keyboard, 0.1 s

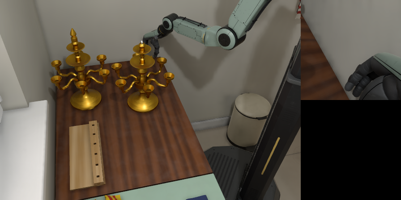R 10 925 1410, 0 100 0, -68 0 73, 45, tips 19 24 149, 30 88 150, 8 88 150, -13 49 80. Base. Camera 1009, 0 68 74, 100 0 0

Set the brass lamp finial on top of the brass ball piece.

> x3 thumb 0 1 0 middle 0 -2 0
